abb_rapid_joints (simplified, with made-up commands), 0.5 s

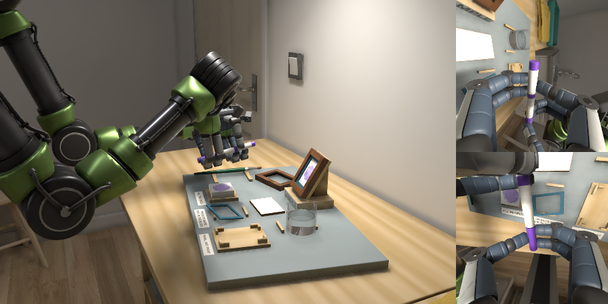R joints -25 19 104 50 -98 119, 501 95 997, 5 24 -97, 23 -95 -22, 6, tips 0 -12 128, 12 11 130, -12 12 130. L joints 13 12 88 105 -91 91, 583 100 1013, 25 -87 -42, -5 -44 90, 5, tips 0 12 128, 12 -11 130, -12 -11 130. Torso joints 639. Base. Camera 384 -812 1310, 17 94 -30, 98 -18 -2
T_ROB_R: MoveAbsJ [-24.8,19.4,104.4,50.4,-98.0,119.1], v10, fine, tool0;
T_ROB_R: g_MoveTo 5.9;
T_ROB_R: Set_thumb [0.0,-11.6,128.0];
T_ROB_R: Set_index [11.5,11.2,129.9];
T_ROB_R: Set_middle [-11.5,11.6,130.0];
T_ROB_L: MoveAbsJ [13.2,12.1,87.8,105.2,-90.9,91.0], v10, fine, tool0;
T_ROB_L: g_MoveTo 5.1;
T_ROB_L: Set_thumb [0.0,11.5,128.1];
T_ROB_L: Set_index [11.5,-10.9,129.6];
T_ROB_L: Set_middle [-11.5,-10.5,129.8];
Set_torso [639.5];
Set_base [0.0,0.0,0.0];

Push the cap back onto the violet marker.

T_ROB_R: MoveAbsJ [-24.7,20.0,103.8,50.3,-97.8,118.8], v20, fine, tool0;
T_ROB_R: g_MoveTo 0.0;
T_ROB_R: Set_thumb [0.0,-0.1,121.5];
T_ROB_R: Set_index [11.5,-0.4,123.3];
T_ROB_R: Set_middle [-11.5,0.1,123.5];
T_ROB_L: MoveAbsJ [13.1,11.5,88.3,105.2,-91.0,91.1], v20, fine, tool0;
T_ROB_L: g_MoveTo 0.0;
T_ROB_L: Set_thumb [0.0,0.0,121.6];
T_ROB_L: Set_index [11.5,0.1,124.1];
T_ROB_L: Set_middle [-11.5,-0.1,123.4];
